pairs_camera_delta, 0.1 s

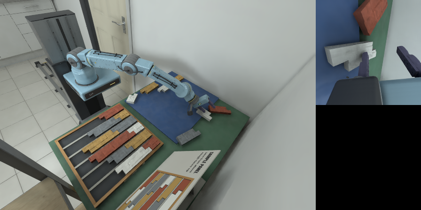R 287 33 884, 72 63 28, 60 -38 -70, 60. Camera 700, 7 -67 -74

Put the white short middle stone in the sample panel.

position x=-12 y=-2 z=+8 rotation rx=+1.3 ry=-2.1 rz=+2.0
